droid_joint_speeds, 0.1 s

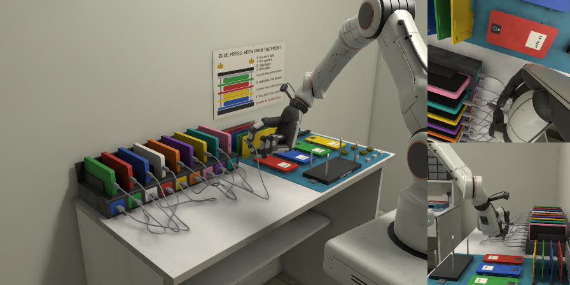R joints 22 40 89 23 81 33, 686 -10 125, 21 96 -18, -5 -17 -98, 0, tips 24 53 154, 26 81 156, 9 64 89, -14 60 80, -31 59 72. Torso joints 518. Base. Camera -288 748 572, 79 -51 -34, -55 -84 -2

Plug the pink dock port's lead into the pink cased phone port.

[0.11, 0.29, -0.21, 0.05, 0.44, -0.42, 1.00, 0.000, 0.000, 0.000, 0.000, 0.000, 0.000, 0.000, 0.000, 0.000, 0.000, 0.000, 0.000, 0.000, 0.000, 0.000, 0.000, 0.000, 0.000, 0.00]
